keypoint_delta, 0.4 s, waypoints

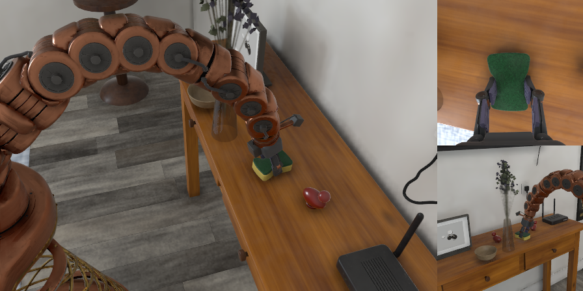R 151 769 738, 23 96 19, 50 5 -86, 44. Camera 793, 1 69 72, 100 -1 0

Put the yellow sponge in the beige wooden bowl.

R466502471502500496497500504
